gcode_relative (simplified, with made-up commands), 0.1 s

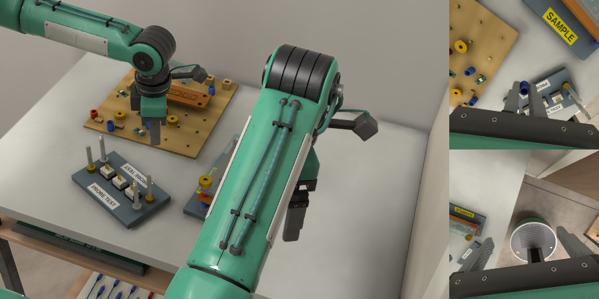R 578 10 301, 0 0 -100, 0 -100 0, 110. L 422 393 99, -1 1 -100, -8 -100 -1, 16. Base. Camera 384 -530 917, 14 72 -68, 99 -15 5

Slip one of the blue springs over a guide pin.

T2 G91 G1 X-4.0 Y-22.7 Z8.4 A0.0 B0.0 C-0.5 S13.3
